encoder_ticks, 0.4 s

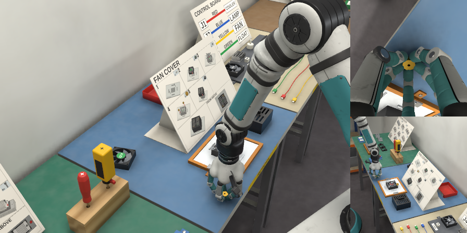R joints -3 37 123 0 20 -4, 478 24 15, 0 0 -100, 99 13 0, 15, tips 0 -16 146, 15 -5 146, 9 13 146, -10 12 145, -14 -5 145. Torso joints 707. Base. Camera -108 618 922, 66 -46 -59, -58 -82 -1
2012,2466,3450,2047,2274,2000,15,0,-16,146,15,-5,146,9,13,146,-10,12,145,-14,-5,145,707,0,0,2048

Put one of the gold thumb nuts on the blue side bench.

2011,2464,3452,2045,2276,2008,17,0,-17,146,16,-5,146,9,14,146,-10,12,145,-15,-5,146,707,0,0,2048
